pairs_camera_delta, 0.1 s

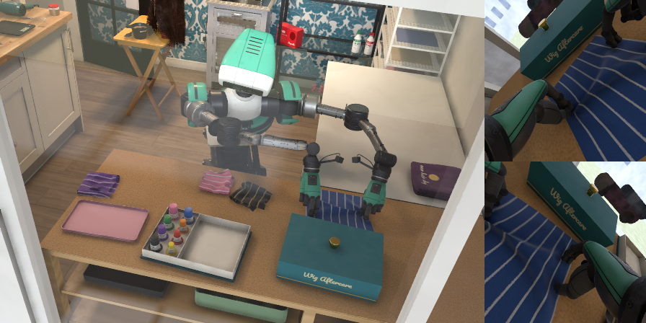R 264 171 1792, -5 78 63, -5 63 -78, 50, tips 15 14 124, 24 79 125, 6 79 125, -10 40 66, -21 39 59. L 462 197 1780, -7 80 60, 38 -53 76, 0, tips 12 -41 125, 24 -49 125, 6 -58 124, -10 -43 56, -22 -42 51. Base. Camera 1993, 7 -80 -59

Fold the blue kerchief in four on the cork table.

R: position x=+0 y=-1 z=+4 rotation rx=+0.1 ry=+0.0 rz=+0.0 grip=-18 thumb thumb_x=+0 thumb_y=+11 thumb_z=+0 index index_x=+0 index_y=-10 index_z=+0 middle middle_x=+0 middle_y=-10 middle_z=+0 ring ring_x=+0 ring_y=+0 ring_z=+0 little little_x=+0 little_y=+0 little_z=+0 | L: position x=+1 y=+2 z=+2 rotation rx=+0.2 ry=+0.0 rz=+0.0 thumb thumb_x=+4 thumb_y=-15 thumb_z=-5 index index_x=-2 index_y=+4 index_z=-2 middle middle_x=+0 middle_y=+5 middle_z=-2 ring ring_x=+0 ring_y=+0 ring_z=+0 little little_x=+1 little_y=+1 little_z=+1 | base forward=+0 left=+0 turn_left=+0.0
